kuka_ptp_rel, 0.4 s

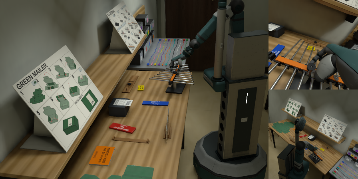R joints -79 -3 142 -2 35, 107 422 153, -31 24 -92, 61 79 0, 9, tips 10 30 123, 18 64 126, 7 45 63. Torso joints 518. Base. Camera -1790 971 1025, 88 -12 -45, -16 -98 -7

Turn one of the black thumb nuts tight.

GRIP(11.6)
SET_thumb({thumb_x -16.5, thumb_y -25.7, thumb_z 8.2})
SET_index({index_x -1.8, index_y 30.1, index_z 11.6})
